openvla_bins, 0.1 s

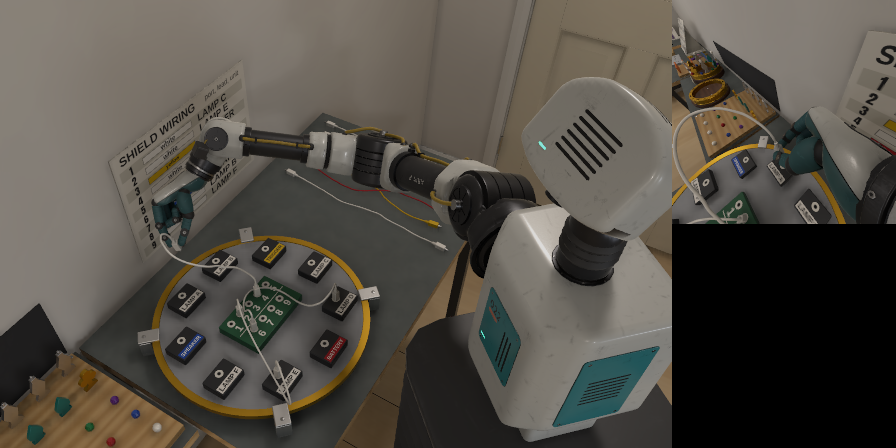R -316 31 1251, 8 99 10, -100 7 3, 0, tips 16 36 124, 16 58 126, 6 45 63, -10 43 56, -22 42 51. Base. Camera 1142, 0 -69 -72

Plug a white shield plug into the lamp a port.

126 141 139 121 127 132 1 128 128 128 128 128 128 128 128 128 128 128 128 128 128 128 128 128 128
